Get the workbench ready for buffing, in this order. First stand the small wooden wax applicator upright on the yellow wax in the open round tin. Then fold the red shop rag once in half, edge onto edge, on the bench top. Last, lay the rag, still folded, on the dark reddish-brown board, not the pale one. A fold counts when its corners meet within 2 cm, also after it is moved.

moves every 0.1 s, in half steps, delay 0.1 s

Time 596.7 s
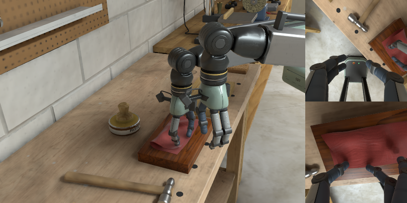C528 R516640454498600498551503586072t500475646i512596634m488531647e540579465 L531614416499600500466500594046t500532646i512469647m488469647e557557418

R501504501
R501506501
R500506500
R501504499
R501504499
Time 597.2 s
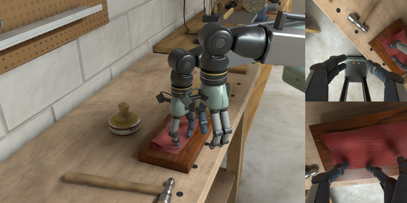C528 R516641454498600498551503586071t500475646i512596634m488531646e540580465 L531614416499600500466500594046t500532646i512469647m488469647e557557418

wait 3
R500502500500500500500
R499502499501500499500
R500502497503500497500
hold
hold
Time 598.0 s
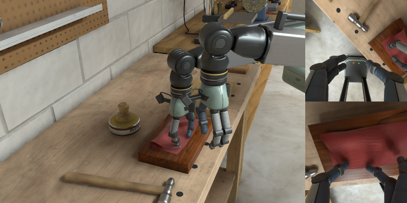C528 R516641454499600499551501586071t500475646i512596634m488531646e539580464 L531614416499600500466500594046t500532646i512469647m488469647e557557418

hold
R500504500
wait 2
Rt500489500
hold
Rt500488501
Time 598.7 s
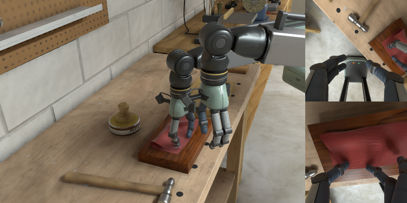C528 R516641454500600500551501586075t500472645i512596634m488531646e539580464 L531614416499600500466500594046t500532646i512469647m488469647e557557418

R501502499t500490500
hold
hold
Rt500497500
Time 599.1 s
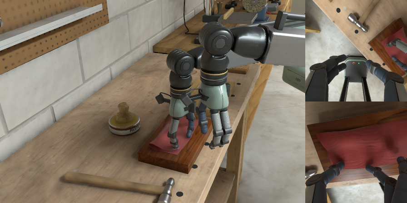C528 R516641454500600500551500586084t500462645i512596634m488530646e539580464 L531614416499600500466500594046t500532646i512469647m488469647e557557418

Rt500499500
hold
hold
Rt500495500
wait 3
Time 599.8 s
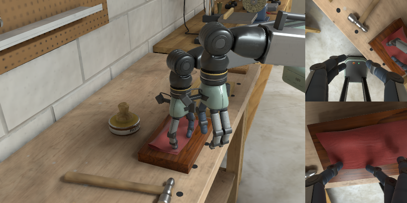C528 R516641454500600500551500586088t500458645i512596634m488530646e539580464 L531614416499600500466500594046t500532646i512469647m488469647e557557418

hold
hold
Rt500499500
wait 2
R500488500
R500472500
R503456506499500501500
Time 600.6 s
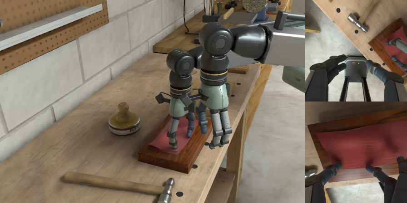C528 R516639454500600500551500586089t500457645i512596634m488531646e539578464 L531614416499600500466500594046t500532646i512469647m488469647e557557418

R507446513496502504500
R518430530491506508500
R519428534488506508500
R515450527
